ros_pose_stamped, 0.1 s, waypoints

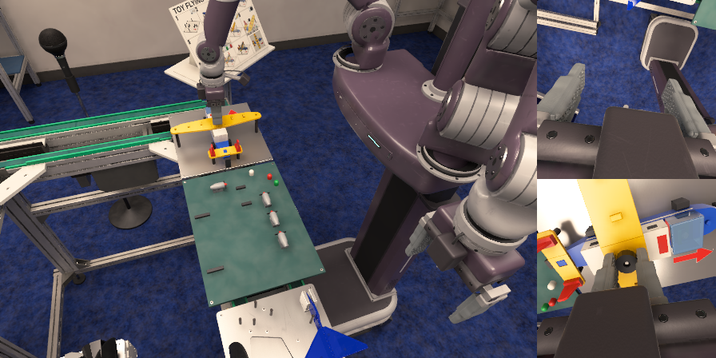R 428 -304 1027, 0 0 -100, -11 -99 0, 25. L 251 399 1234, 0 0 -100, 0 -100 0, 94. Base. Camera 563 522 1685, -23 -62 -75, -95 32 3
right_pose: {position: {x: 0.4285, y: -0.3043, z: 1.0272}, orientation: {x: 0.998, y: -0.055, z: 0.000, w: 0.002}}
right_gripper: {position: 0.0247}
left_pose: {position: {x: 0.2514, y: 0.3988, z: 1.2344}, orientation: {x: 1.000, y: 0.000, z: -0.001, w: 0.000}}
left_gripper: {position: 0.0940}
base: {forward: 0.0000, left: 0.0000, turn_left: 0.000}

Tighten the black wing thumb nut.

right_pose: {position: {x: 0.4293, y: -0.3049, z: 1.0266}, orientation: {x: 0.923, y: -0.384, z: 0.003, w: 0.001}}
right_gripper: {position: 0.0201}
left_pose: {position: {x: 0.2517, y: 0.3985, z: 1.2345}, orientation: {x: 1.000, y: 0.000, z: 0.000, w: 0.000}}
base: {forward: -0.0001, left: -0.0001, turn_left: 0.000}
